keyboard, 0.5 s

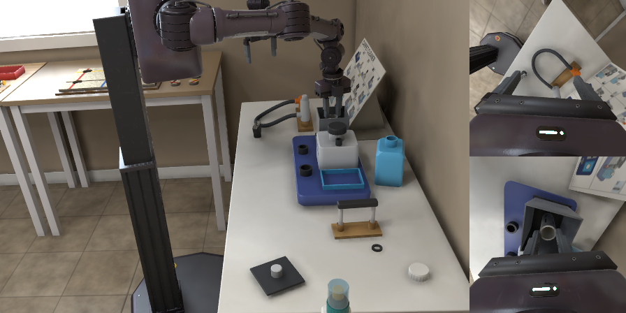R 277 711 1531, 0 100 -1, 96 0 29, 33. L 56 604 1885, 1 100 0, 85 -1 52, 110. Base. Camera 872, -4 49 87, 100 8 0

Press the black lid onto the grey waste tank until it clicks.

R> a6 r63 s39
